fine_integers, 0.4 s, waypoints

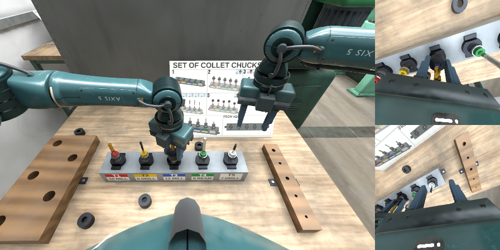R 430 -180 200, 0 -1 -100, -26 -96 1, 56. L 399 43 105, -1 -1 -100, -50 -86 1, 35. Base. Head 0 44. Camera 111 0 501, 72 0 -69, 0 -100 0
42971,-18012,19969,31077,-4178,60,5555,39894,4294,10460,30265,-8172,-84,3537,0,0,0,-3,7672

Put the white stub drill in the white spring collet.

42980,-18026,19963,31079,-4178,57,5555,39896,4294,10461,30229,-8301,-87,4840,8,0,0,-1,7665
